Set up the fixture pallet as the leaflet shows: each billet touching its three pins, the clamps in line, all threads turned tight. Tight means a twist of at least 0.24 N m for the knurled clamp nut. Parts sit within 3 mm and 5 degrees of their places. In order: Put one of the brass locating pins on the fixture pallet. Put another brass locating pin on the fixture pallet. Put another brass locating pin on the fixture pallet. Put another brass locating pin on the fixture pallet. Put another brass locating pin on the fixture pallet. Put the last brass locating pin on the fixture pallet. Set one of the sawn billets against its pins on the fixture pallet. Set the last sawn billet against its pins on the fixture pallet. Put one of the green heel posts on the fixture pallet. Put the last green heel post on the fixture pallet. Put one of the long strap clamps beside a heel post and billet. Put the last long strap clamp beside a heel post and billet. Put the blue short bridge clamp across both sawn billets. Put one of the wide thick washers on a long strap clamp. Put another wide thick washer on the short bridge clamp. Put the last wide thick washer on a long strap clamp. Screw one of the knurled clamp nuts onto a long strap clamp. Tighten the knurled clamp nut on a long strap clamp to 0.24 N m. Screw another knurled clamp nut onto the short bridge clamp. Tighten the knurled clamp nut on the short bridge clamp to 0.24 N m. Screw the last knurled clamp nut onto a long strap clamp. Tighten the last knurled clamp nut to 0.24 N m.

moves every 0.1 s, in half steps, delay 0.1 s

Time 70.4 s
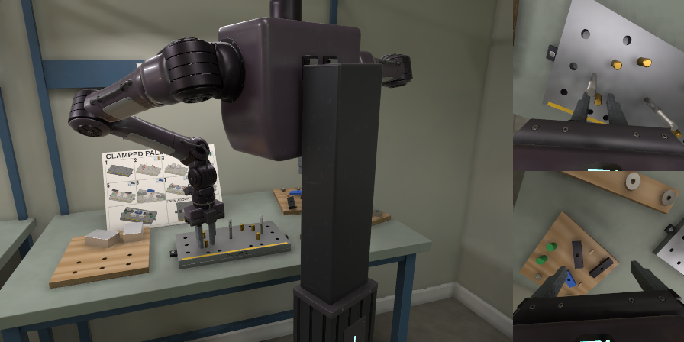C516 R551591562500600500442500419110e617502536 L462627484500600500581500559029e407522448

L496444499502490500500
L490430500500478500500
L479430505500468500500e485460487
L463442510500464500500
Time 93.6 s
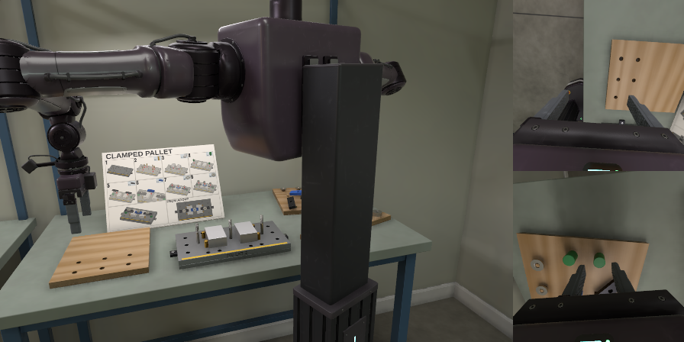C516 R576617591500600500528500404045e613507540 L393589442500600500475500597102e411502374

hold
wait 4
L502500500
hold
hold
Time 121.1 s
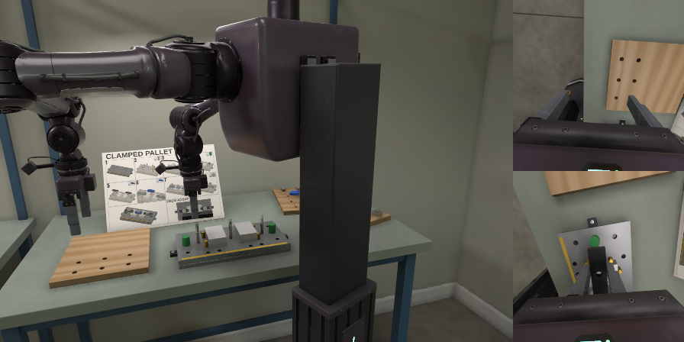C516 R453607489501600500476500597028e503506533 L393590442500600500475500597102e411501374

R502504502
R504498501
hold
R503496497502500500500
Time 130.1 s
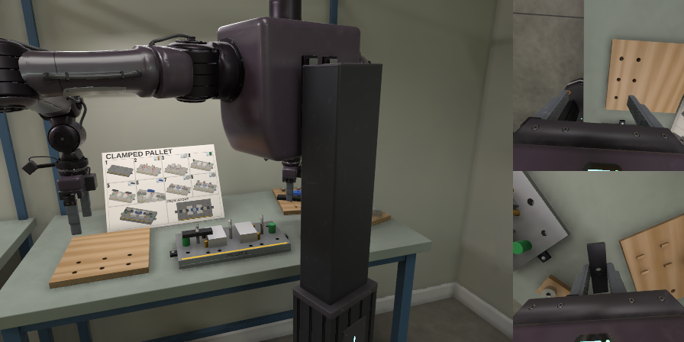C516 R528610537499600506514494599028e588507556 L393589442500600500475500597102e411501374

R441480411496472499500e390506531
R443480410495472497500
R442480413498472498500
R445484418496474499500
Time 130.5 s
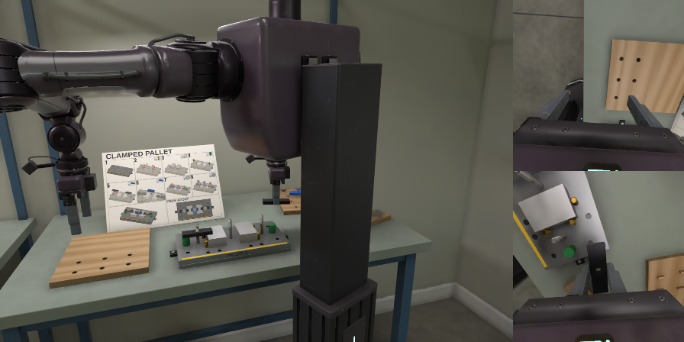C516 R514606518499600503492497600028e562509561 L393589442500600500475500597102e411501374

R453492428496476499500e387492490
R471510453496478499500e420488489
R489524478498484500500
R500520492498492500500
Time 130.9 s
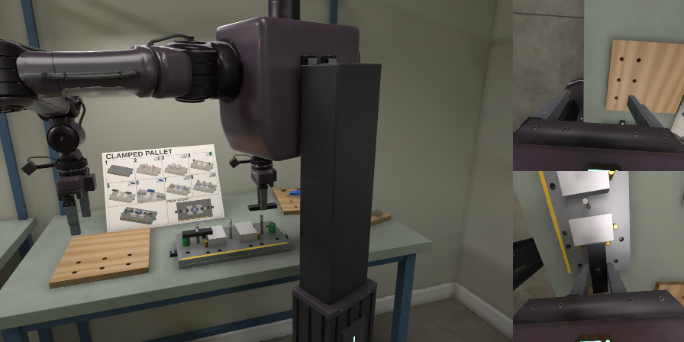C516 R505607505500600501475500597028e545510559 L393590442500600500475500597102e411501374

hold
hold
hold
R500498498505500503500
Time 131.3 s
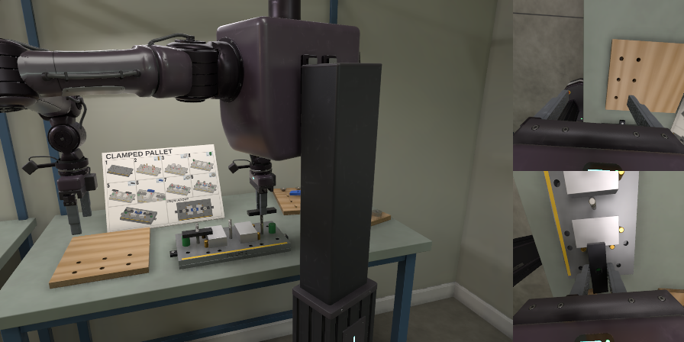C516 R505609504500600500472500596028e544510559 L393589442500600500475500597102e411501374

R500500500510500506500
R504500499510500506500
R504500501508500507500
R504508501505500503500
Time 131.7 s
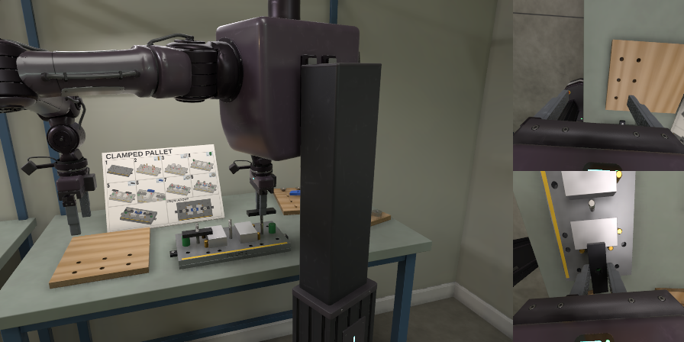C516 R504609504496600506473493596028e542511558 L393590442500600500475500597102e411501374

R504518499
R504528499
R502536500
R502536500
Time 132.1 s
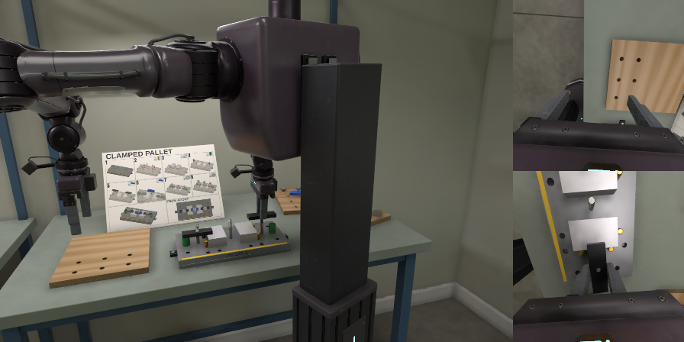C516 R505615504496600507473492596028e541515557 L393589442500600500475500597102e411501374

R502530500
R504516499
hold
hold
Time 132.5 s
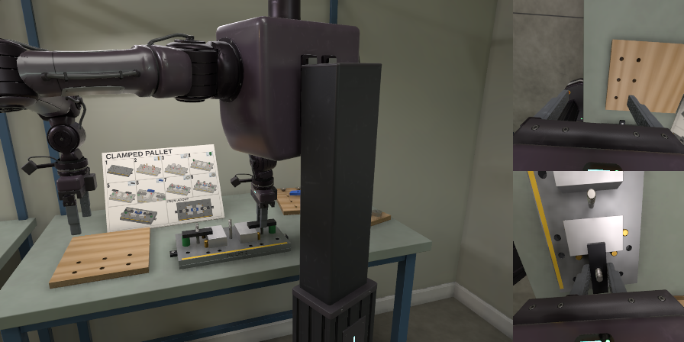C516 R505620504496600507473492596028e542517557 L393589442500600500475500597102e411501374

R504504499500500502514
hold
hold
hold
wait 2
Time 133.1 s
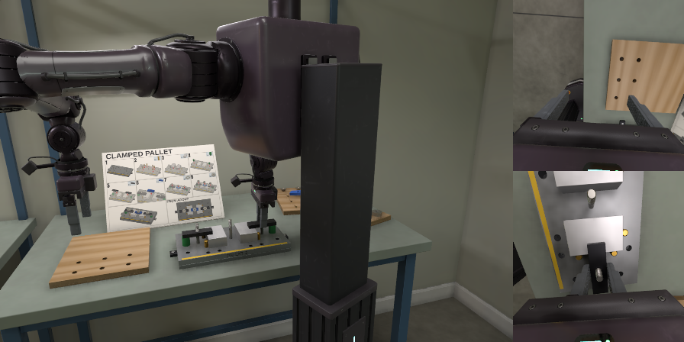C516 R505619504495600508473492596028e542517557 L393590442500600500475500597102e410501374

hold
hold
R502498500500500500500
hold
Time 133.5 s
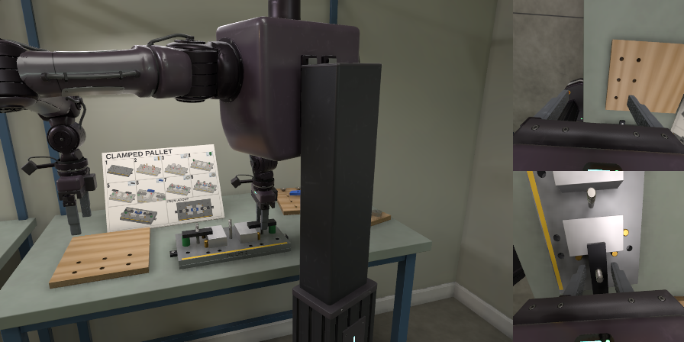C516 R505620504496600507473492596042e542518557 L393590442500600500475500597102e411501374

R502486500500502500500
R504464499
R507446511500506500500
R515438531498514500500
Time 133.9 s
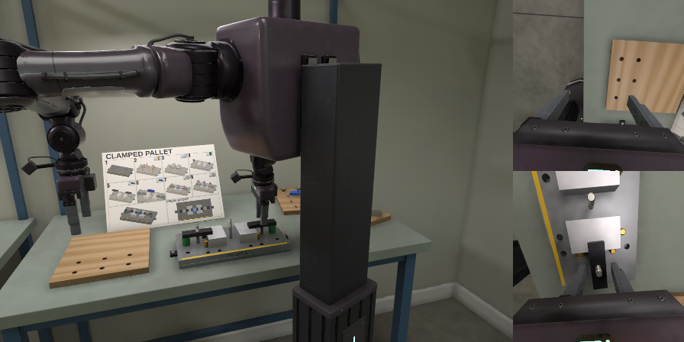C516 R505613505496600507475492597042e543514558 L393590442500600500475500597102e411501374

R526448554498518500500
R537476576498516500500
R540496589498516500500
R542504595496516499500e606474497
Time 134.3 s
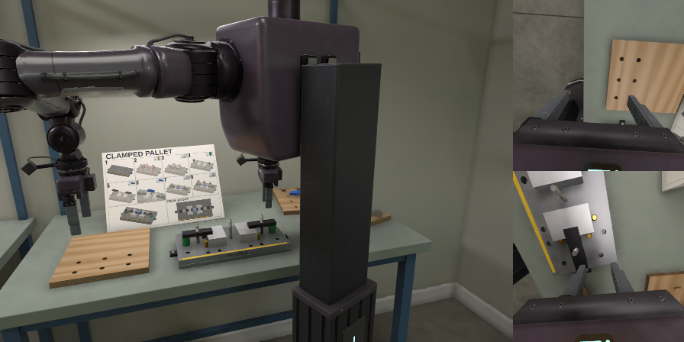C516 R512607521496600506488493599042e564506561 L393589442500600500475500597102e411501374

R541506593498516498500
R541506593498516500500
R541506593498516500500
R541508593498516500500
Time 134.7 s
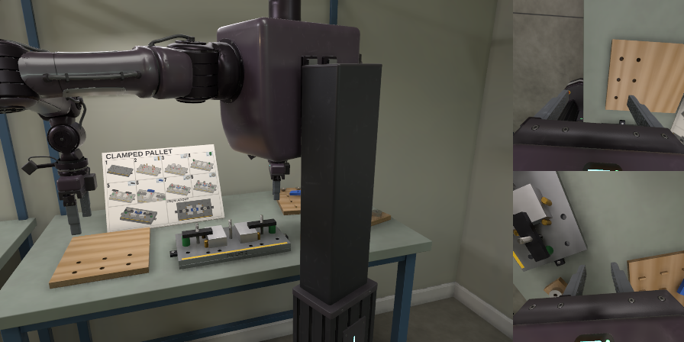C516 R520608542497600504500496600042e584503557 L393589442500600500475500597102e411502374

R543508593500514500500
R541506593500514500500
R541506593498516498500e521492491
R541506593498516498500
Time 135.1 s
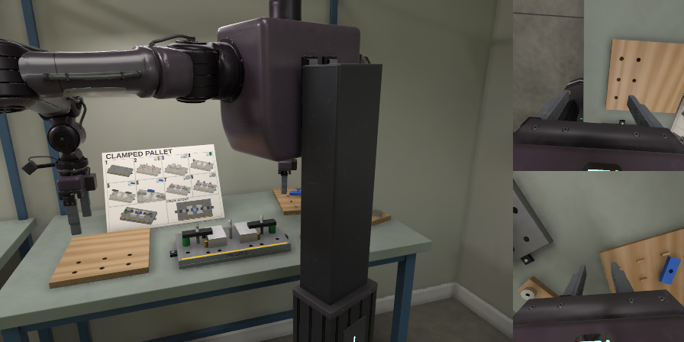C516 R529610562498600503512498599042e594502554 L393589442500600500475500597102e411501374

R539506594500516500500
R541506591500516500500
R541506591498516498500
R541506591498514498500
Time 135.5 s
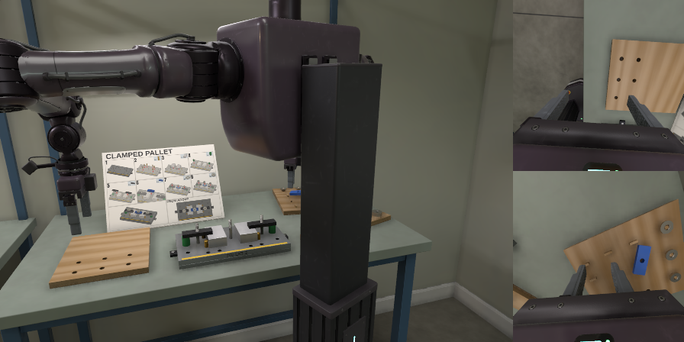C516 R538611583499600501524499597042e594502553 L393589442500600500475500597102e411501374

R538508588500514500500
R537510582500514500500
R528518561500514498500
R518530533500512498500
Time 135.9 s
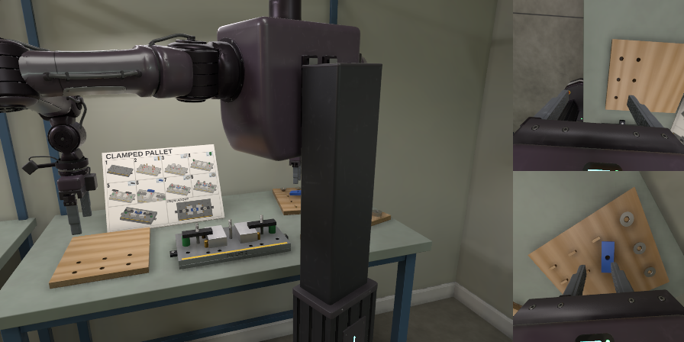C516 R545614601500600500534500594042e589504556 L393589443500600500475500597102e411501374

R507528513e472508510
R502512502
hold
hold
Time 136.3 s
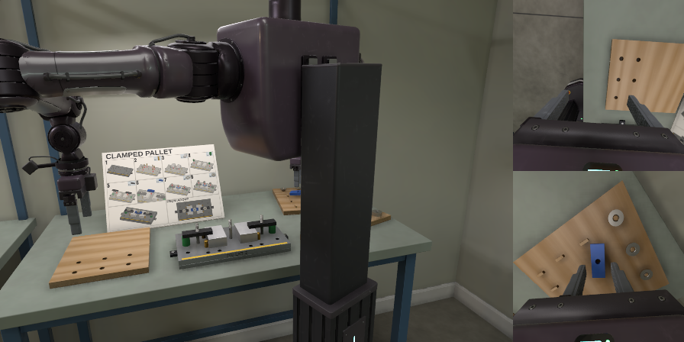C516 R546618603500600500536500593042e586505557 L393589442500600500475500597102e411501374

hold
R500512498498504492500
R500526498496506482500
R500530498496506480500
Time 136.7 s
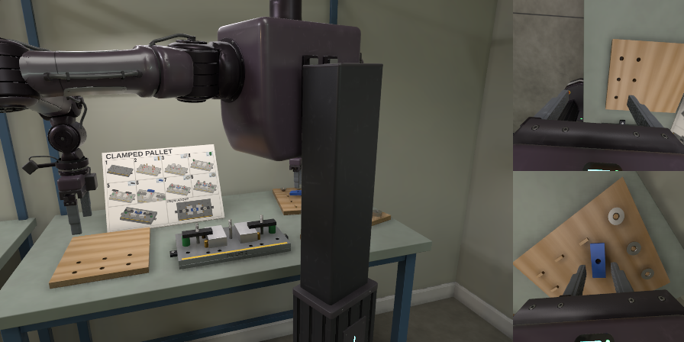C516 R546621603506600498539499592042e580506558 L394589442500600500475500597102e411501374

R501530496496504482500
R503528497498502490500
R505524497
R507514496
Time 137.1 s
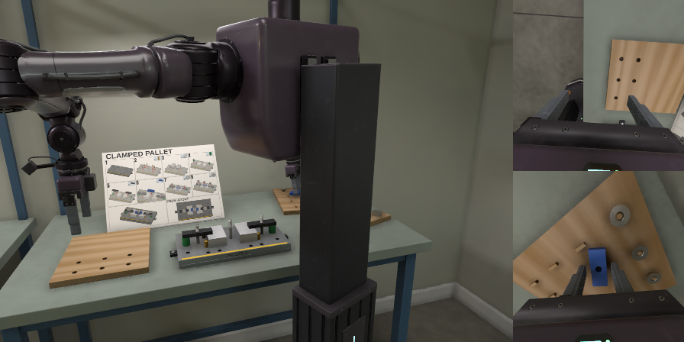C516 R546628602514599496540498591042e572511560 L393590442500600500475500597102e411501374

hold
hold
R500500498500500500460
R500500498500500500460
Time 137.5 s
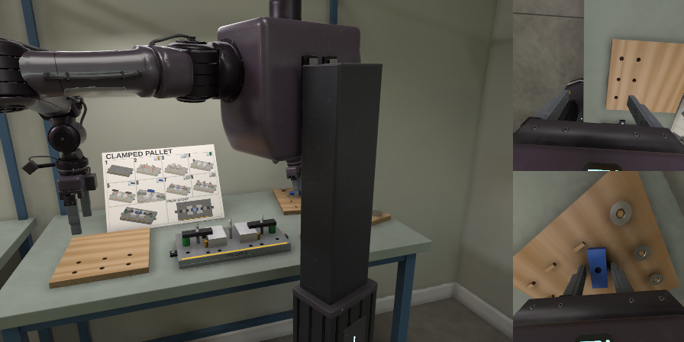C516 R547628602514599496540498591042e572511560 L393589442500600500475500597102e411501374

R500498498500500500460
hold
hold
R502498498500500500464
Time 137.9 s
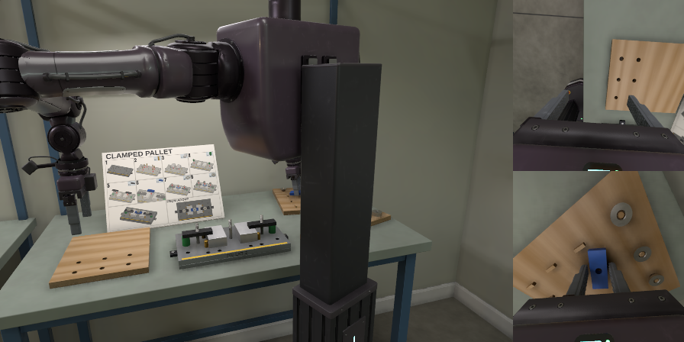C516 R546628602514599496540498591028e572511560 L393589442500600500475500597102e411501374

hold
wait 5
R501476496500498500500
R495454489500494502500
R480450466500490502500
